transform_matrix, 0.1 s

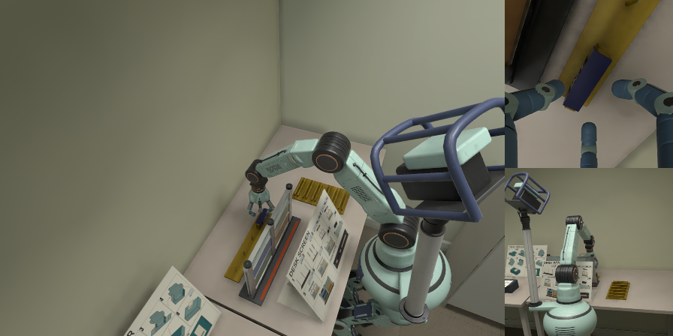R 498 -97 98, 0 0 -100, 98 -19 0, 55, tips 0 -36 146, 30 17 147, -31 18 147. Base. Camera 213 721 1266, 24 -65 -72, -96 -27 -8
matrix: 0.187 0.982 0.001 0.498 0.982 -0.187 0.003 -0.097 0.003 0.001 -1.000 0.098; gripper: 0.055; thumb: 0.000 -0.036 0.146; index: 0.030 0.017 0.147; middle: -0.031 0.018 0.147
base: 0.000 0.000 0.000

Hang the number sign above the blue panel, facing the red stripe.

matrix: 0.187 0.982 0.002 0.500 0.982 -0.187 0.003 -0.097 0.003 0.001 -1.000 0.083; middle: -0.030 0.018 0.147
